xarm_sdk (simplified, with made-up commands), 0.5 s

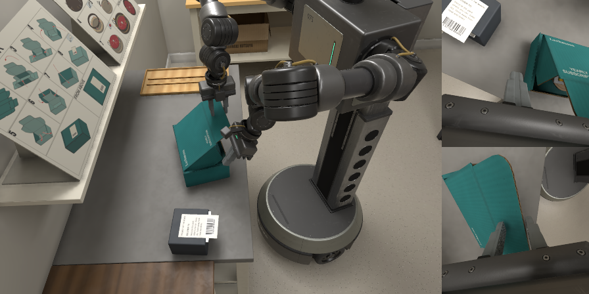R 457 -37 208, 0 0 -100, -100 8 0, 35. L 496 149 163, 51 -7 -86, -7 -100 4, 0. Base. Camera 677 764 943, -17 -65 -74, -95 32 -6
right.set_servo_cartesian([457.2, -36.7, 208.0, -179.8, 0.0, -94.5])
right.set_gripper_position(274)
left.set_servo_cartesian([496.3, 149.3, 162.7, 177.3, -30.8, -2.7])
left.set_gripper_position(0)
base.move(0.0, 0.0, 0.0)

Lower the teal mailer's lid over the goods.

right.set_servo_cartesian([414.3, -33.7, 114.9, -180.2, 0.1, -94.5])
right.set_gripper_position(296)
left.set_servo_cartesian([574.9, 93.3, 141.9, 172.1, -5.6, -4.0])
left.set_gripper_position(1)
